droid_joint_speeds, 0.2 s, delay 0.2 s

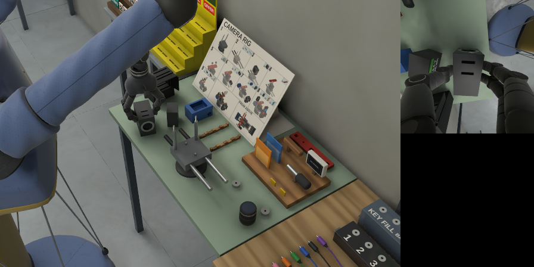R joints 121 -9 -117 119 -48 13 29, 476 211 78, 0 0 -100, -100 -10 0, 52, tips 0 -37 176, 15 37 178, -15 37 178. Torso joints 628. Base. Camera 406 -1204 1342, 14 70 -70, 98 -20 -1

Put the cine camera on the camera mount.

[0.19, 0.13, 0.15, 0.05, -0.06, 0.22, -0.03, 0.76, 0.000, 0.000, 0.000, 0.000, 0.000, 0.000, 0.000, 0.000, 0.000, -0.001, 0.000, 0.000, 0.00]
